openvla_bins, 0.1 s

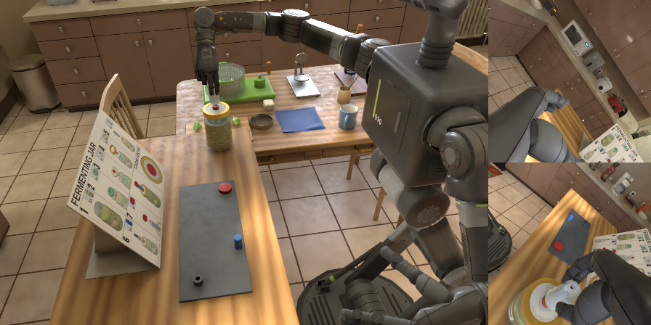R -102 -251 1273, 4 79 62, 9 61 -79, 26, tips 16 25 124, 23 66 125, 6 67 125, -10 43 56, -22 42 51. L 180 175 537, -74 -31 59, 62 -64 45, 96, tips 15 12 123, 21 -106 124, 4 -106 125, -13 -107 122, -28 -104 102. Base. Camera 1718, -5 -78 -62

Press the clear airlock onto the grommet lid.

128 130 130 128 128 128 30 128 128 128 128 128 128 128 128 128 128 128 128 128 128 128 128 128 128 128 128 128 255 128 128 128 128 128 128 128 128 128 128 128 128 128 128 128 128 128 128
